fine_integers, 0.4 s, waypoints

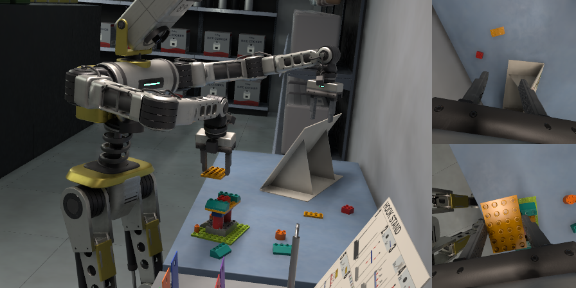R 311 79 183, -7 25 -97, 97 24 0, 63. L 475 465 322, 0 0 -100, -100 7 0, 55. Base. Camera 1206 -1390 675, -51 83 -23, 84 54 7
31106,7899,18295,-17989,-23020,-2332,6255,47486,46503,32169,-21400,22976,7,5531,0,0,0

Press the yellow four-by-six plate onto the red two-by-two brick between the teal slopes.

31123,8032,18287,-17994,-23026,-2310,5272,47363,46672,32159,-21401,22974,-21,5531,430,-43,-375
